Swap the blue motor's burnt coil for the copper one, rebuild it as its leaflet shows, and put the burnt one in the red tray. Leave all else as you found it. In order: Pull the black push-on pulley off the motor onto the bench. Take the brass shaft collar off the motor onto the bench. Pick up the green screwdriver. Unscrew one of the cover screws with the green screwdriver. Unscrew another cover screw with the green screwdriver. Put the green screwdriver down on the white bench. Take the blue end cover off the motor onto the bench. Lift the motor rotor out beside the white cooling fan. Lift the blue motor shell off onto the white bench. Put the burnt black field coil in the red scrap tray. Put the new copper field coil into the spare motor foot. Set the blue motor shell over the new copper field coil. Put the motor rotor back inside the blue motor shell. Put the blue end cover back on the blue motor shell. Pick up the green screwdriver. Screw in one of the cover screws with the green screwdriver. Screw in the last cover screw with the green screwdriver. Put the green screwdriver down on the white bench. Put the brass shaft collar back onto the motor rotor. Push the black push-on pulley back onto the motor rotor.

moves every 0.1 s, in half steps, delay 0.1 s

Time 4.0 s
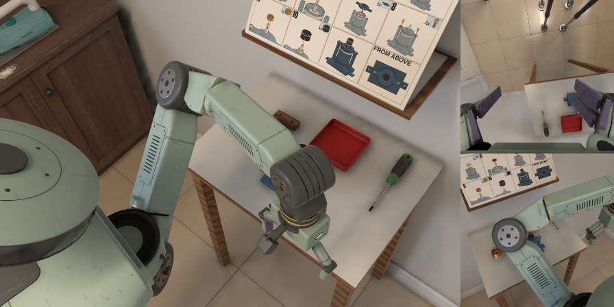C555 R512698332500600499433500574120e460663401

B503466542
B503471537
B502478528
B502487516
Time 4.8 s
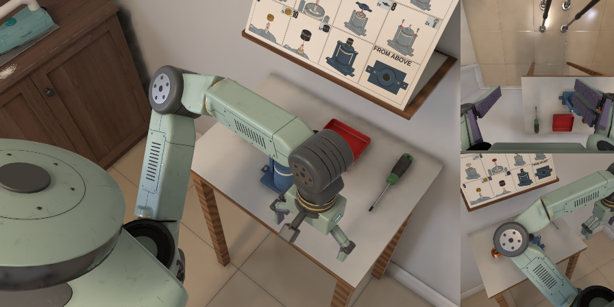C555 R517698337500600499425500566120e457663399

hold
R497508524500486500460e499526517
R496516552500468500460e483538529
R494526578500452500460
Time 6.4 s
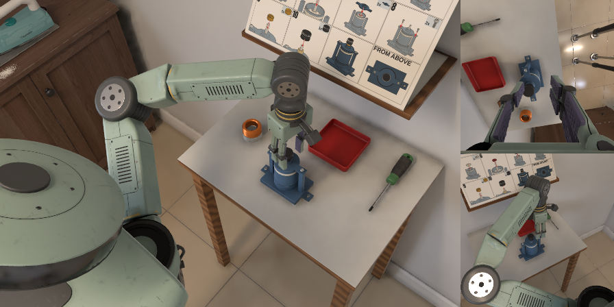C555 R511721404500600499427499432048e423678409

R498552540501476499500
R501554516
R501550504
R500528500
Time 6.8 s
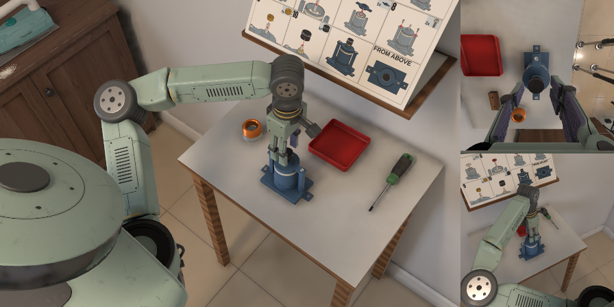C555 R510731409500600499435499424048e421683410

hold
R500500500
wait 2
R503500500
hold
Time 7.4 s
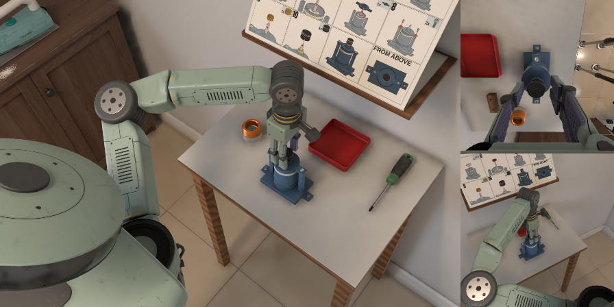C555 R511732409500600500434500425048e421683411

R501500501
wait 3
R500500500500500500460
R500500500500500500460
R500500500500500500460
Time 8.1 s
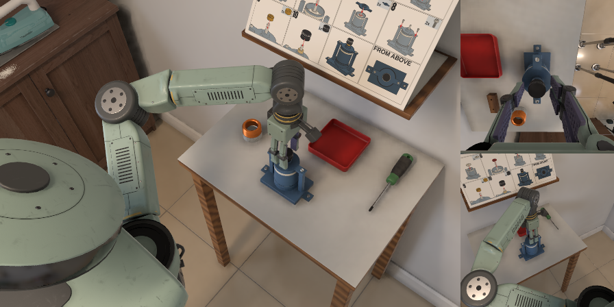C555 R511732410500600500434500425047e421683411

R500500500500500500460
R500500500500500500463
hold
hold
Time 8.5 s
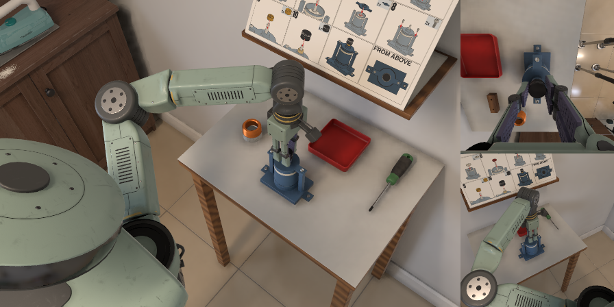C555 R511732410500600500434500425030e421683411

hold
hold
hold
R500494500
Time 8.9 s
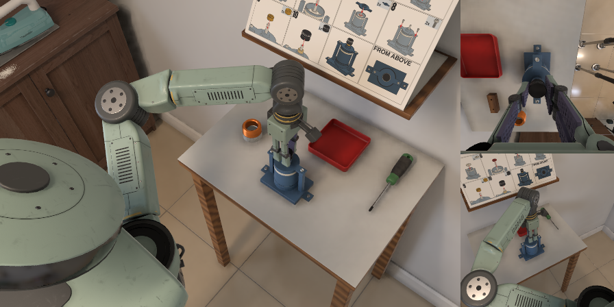C555 R511732410500600500434500425029e421683411

R500484500
R501476499
R501470499
R500478500
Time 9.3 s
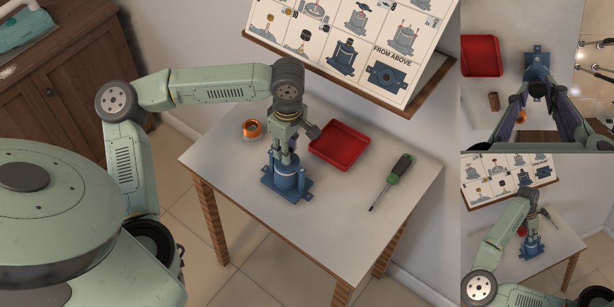C555 R511729409500600500434500425029e422681410

hold
hold
R500500500
hold
R496496496
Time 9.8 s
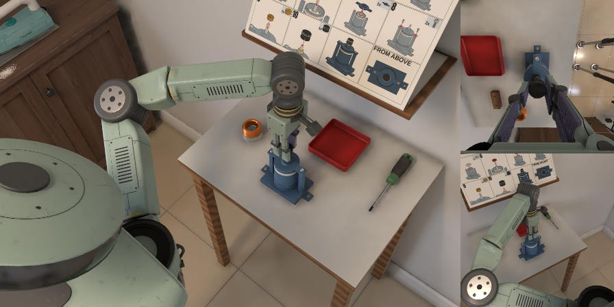C555 R511727410500600500434500425029e422681410

R487490485
R475492472
R463504458
R457528452
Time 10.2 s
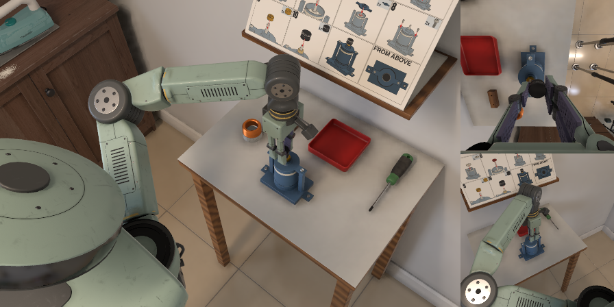C555 R506726404500600500434501425029e417680408

R457554452
R464574460
R469588466
R476592473
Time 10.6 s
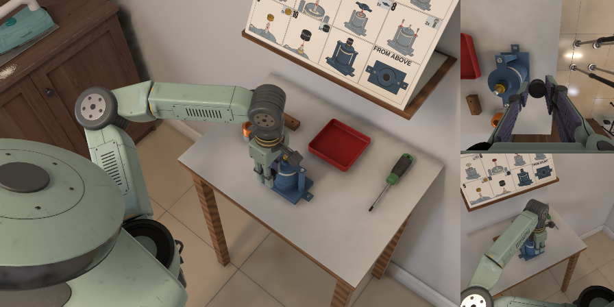C555 R498740395500600500434500425029e409686408

R479592476
R483582481
R488566487
R493554493
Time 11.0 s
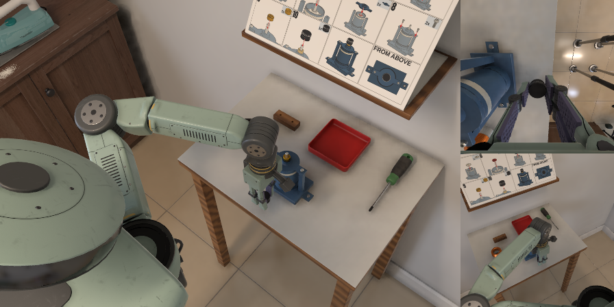C555 R495756392500600500434500425029e407691409

R497546497
R500532500
R500514500
hold
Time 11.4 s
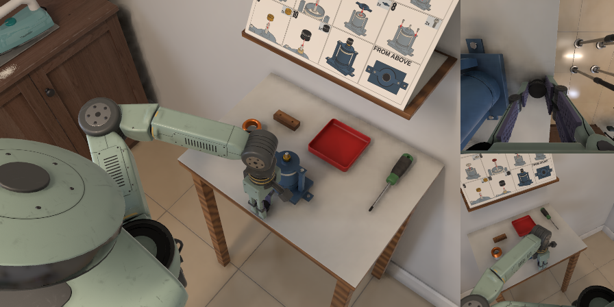C555 R495764391500600500434500425029e407696410

hold
R500500500500500500514
R500500500500500500513
hold
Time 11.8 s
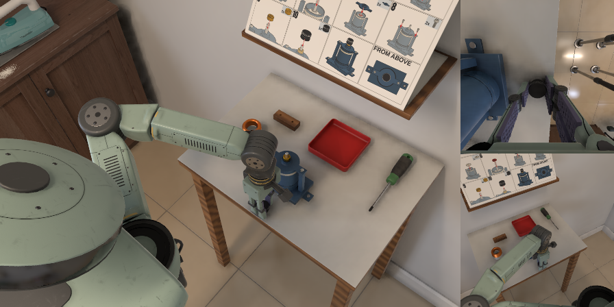C555 R495764391500600500434500425031e407696410

hold
hold
hold
R500476500
R501448501
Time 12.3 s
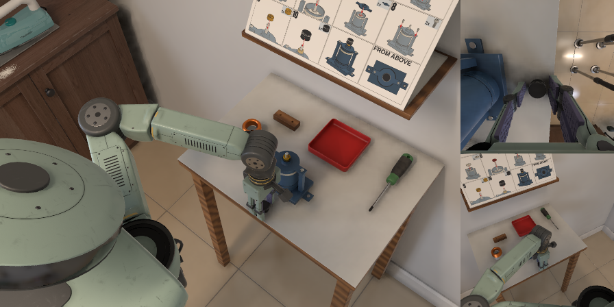C555 R495764391500600500434500425042e406695410

R507418507
R513404515
R521402524
R527402530
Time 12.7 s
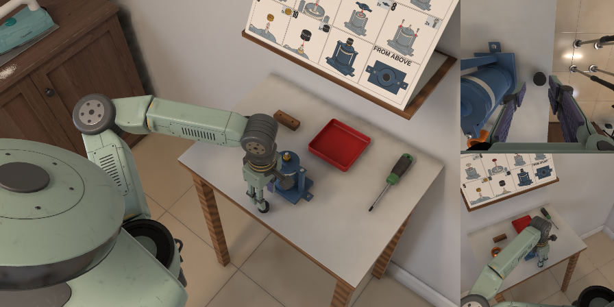C555 R496749392500600500434500425042e407689408

R533408537
R539416543
R540440545
R540466545
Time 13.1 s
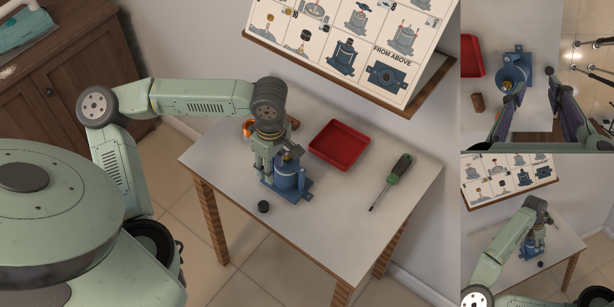C555 R502730400500600500434500425042e413682408

R539502543
R536528540
R521544524
R509546510
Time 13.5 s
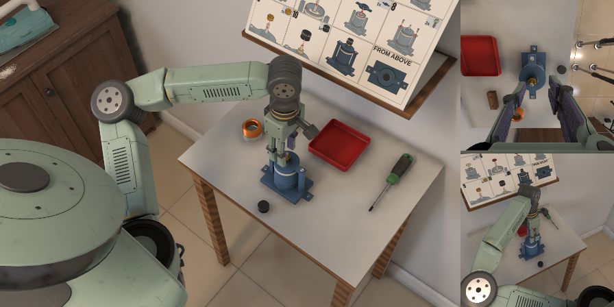C555 R510729409500600499434499425042e421682410

R501530501
hold
hold
hold
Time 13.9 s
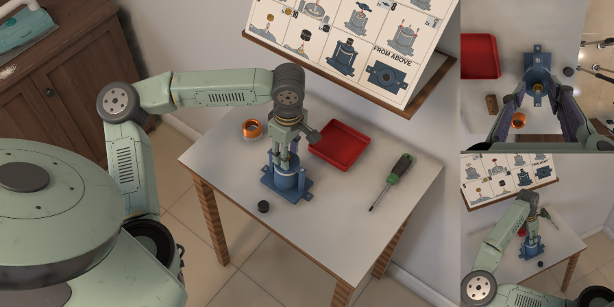C555 R511735410500600500434500425042e421684411

R500500500500500500460
R500500500500500500460
R500500500500500500460
R500500500500500500463
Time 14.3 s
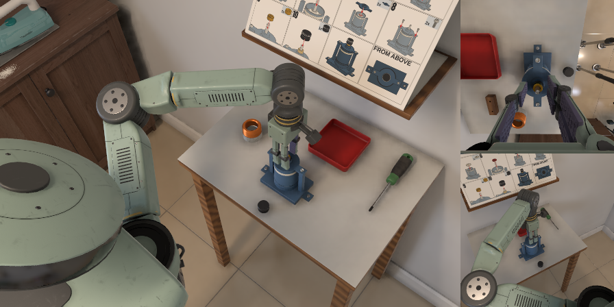C555 R511735410500600500434500425034e421684411

hold
hold
hold
hold
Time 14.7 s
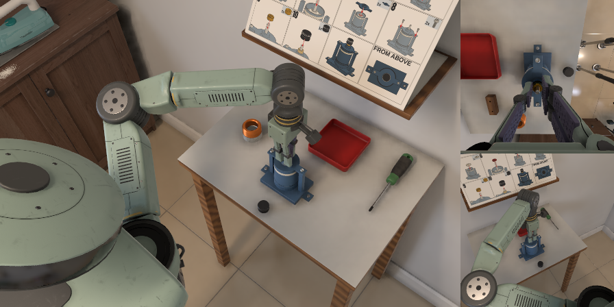C555 R511735410500600500434500425017e421684411

hold
hold
R500494500
R500480500
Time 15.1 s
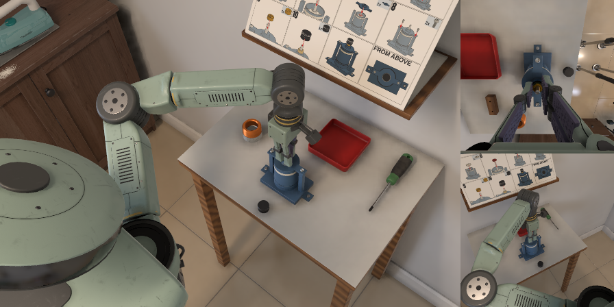C555 R511735410500600500434500425016e421684411

R500468500
R500462500
R500468500
hold
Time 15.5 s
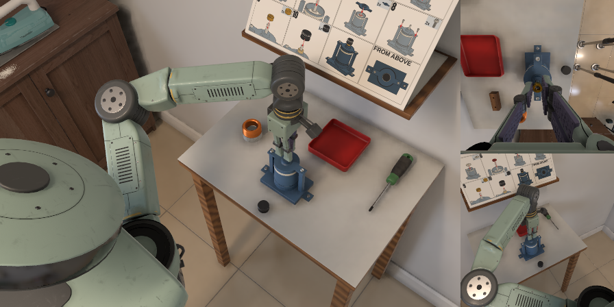C555 R511728410500600500434500425016e422681410

hold
hold
hold
R486492496
R471488491
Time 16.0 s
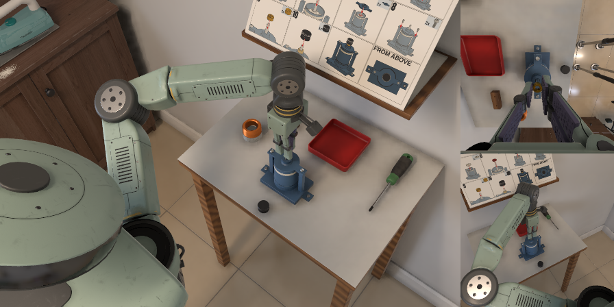C555 R511727410500600500434500425016e422681410

R455500486
R448520484
R441548483
R441568483
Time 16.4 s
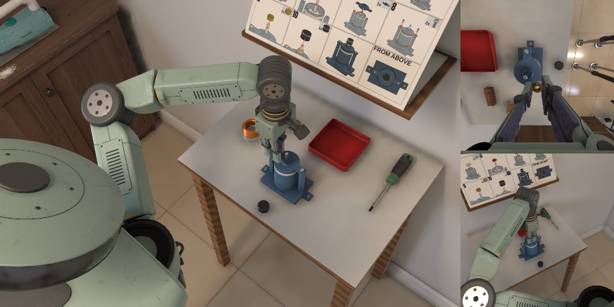C555 R501729407501600500434500425016e410683408

R443582481
R447584483
R450584483
R454582485
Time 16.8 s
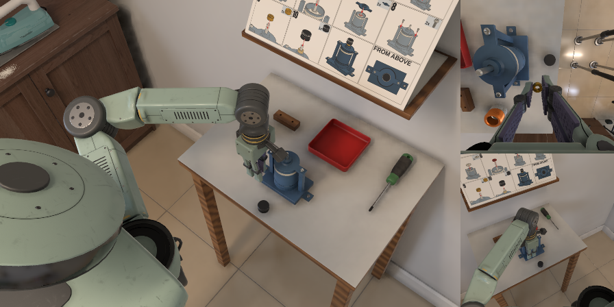C555 R491744403500600500434500425016e401690406

R467572490
R478560493
R489548497
R496540498
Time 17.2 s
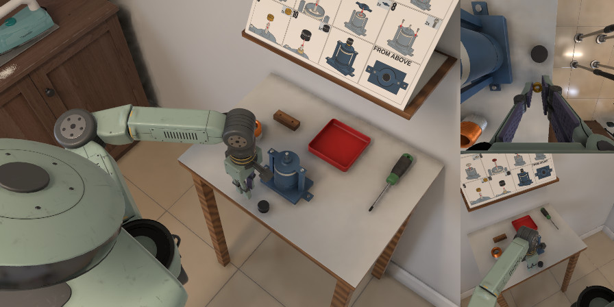C555 R483760401500600500434500425016e393699404

R500524500
R500508500
hold
hold
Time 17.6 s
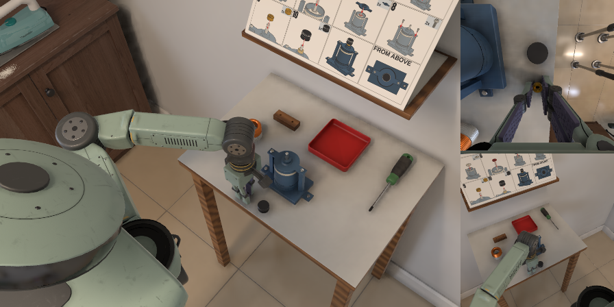C555 R483764401500600500434500425016e393700404

R500502500500500500514
R500502500500500500513
hold
hold
